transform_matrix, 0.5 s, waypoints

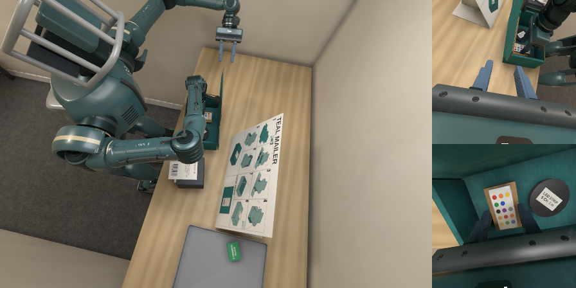R 373 93 829, 13 0 -99, 0 -100 0, 49. L 466 276 994, -3 -76 -65, -100 2 1, 40. Base. Camera 426 -426 1655, 2 40 -92, 100 5 4
right matrix: 0.992 0.003 0.129 0.373 0.002 -1.000 0.004 0.093 0.129 -0.004 -0.992 0.829; gripper: 0.049
left matrix: -0.007 -1.000 -0.026 0.466 -0.655 0.024 -0.755 0.276 0.756 0.012 -0.655 0.994; gripper: 0.040
base: 0.000 0.000 0.000

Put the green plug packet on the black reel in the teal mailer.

right matrix: 0.969 0.226 0.100 0.382 0.212 -0.968 0.133 0.014 0.126 -0.108 -0.986 0.894; gripper: 0.066
left matrix: -0.008 -1.000 -0.025 0.466 -0.655 0.024 -0.755 0.276 0.756 0.011 -0.655 0.995
